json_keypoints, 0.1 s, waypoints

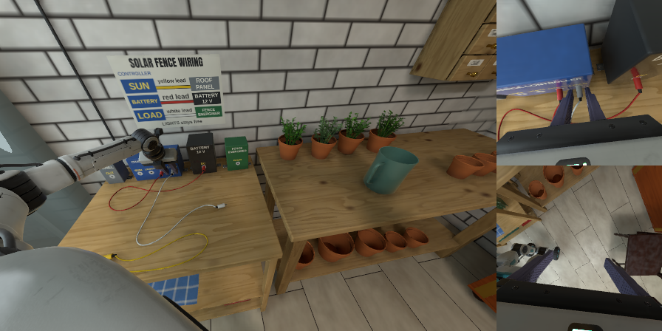R 340 -489 1122, 0 0 -100, 0 -100 0, 128. L 485 653 856, 35 29 -89, 64 -77 0, 29. Base. Head 30 38. Camera 145 43 1353, 69 39 -61, 50 -87 0
{"right": {"points": [339.9, -488.7, 1242.0, 339.9, -414.8, 1121.9, 340.0, -562.8, 1122.1]}, "left": {"points": [442.5, 617.5, 963.0, 500.4, 633.9, 856.3, 469.0, 671.6, 856.3]}, "base": [0.0, 0.0, 0.000], "head": [0.521, 0.658]}

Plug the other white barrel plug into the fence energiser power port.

{"right": {"points": [339.7, -488.8, 1242.0, 339.7, -414.9, 1122.0, 339.8, -562.9, 1122.1]}, "left": {"points": [436.3, 609.3, 978.9, 494.7, 626.2, 872.6, 463.3, 663.8, 872.6]}, "base": [-0.2, 0.1, 0.000], "head": [0.519, 0.659]}
